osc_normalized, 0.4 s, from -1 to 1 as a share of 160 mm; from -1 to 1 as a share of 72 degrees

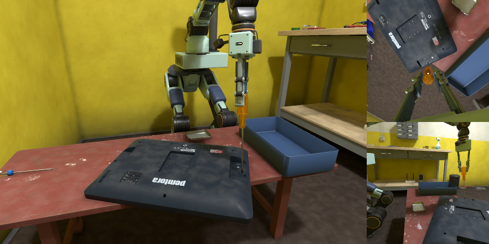R 751 -89 268, 15 -2 -99, -76 64 -13, 32. Camera 1342 -416 443, -91 22 -36, 24 97 -1

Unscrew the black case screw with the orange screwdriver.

[-0.038, 0.044, -0.002, 0.103, -0.016, -0.650, 1.00]
